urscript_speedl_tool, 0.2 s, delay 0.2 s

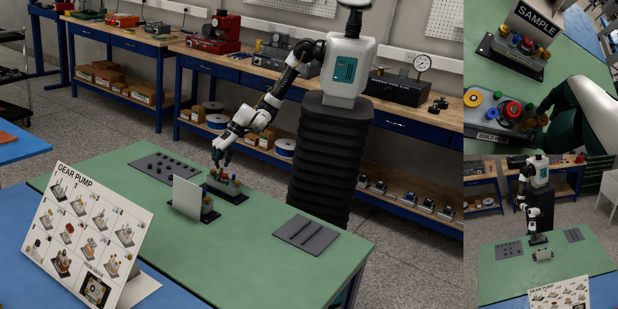R 34 795 1586, -1 100 0, -80 -1 -61, 12, tips 15 28 124, 15 66 126, 6 43 74, -10 40 64, -22 40 59. Base. Camera 905, 4 43 90, 100 -9 0

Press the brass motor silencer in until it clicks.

speedl(in_tool([-0.002, -0.029, -0.003, 0.00, 0.00, 0.00]), a=5)
rq_move(225)
set_thumb([0.000, 0.000, 0.000])
set_index([0.000, 0.000, 0.000])
set_middle([0.000, 0.000, 0.000])
set_ring([0.000, 0.000, 0.000])
set_little([0.000, 0.000, 0.000])
set_base([0.000, 0.000, 0.00])
